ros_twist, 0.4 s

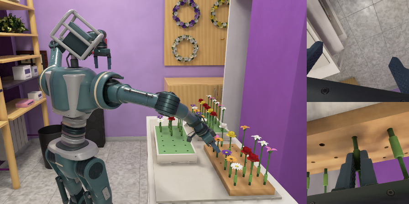R 374 -645 85, 36 -50 -79, 81 59 -1, 10. L 374 164 464, 0 0 -100, 0 100 0, 110. Base. Camera -700 -972 639, 80 54 -26, 56 -83 0

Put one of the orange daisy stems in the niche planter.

right_twist: {linear: {x: -0.003, y: 0.046, z: 0.135}, angular: {x: 0.00, y: 0.00, z: 0.00}}
right_gripper: {position: 0.000}
left_twist: {linear: {x: 0.000, y: 0.000, z: 0.000}, angular: {x: 0.00, y: 0.00, z: 0.00}}
left_gripper: {position: 0.110}
cmd_vel: {linear: {x: 0.000, y: 0.000}, angular: {z: 0.000}}
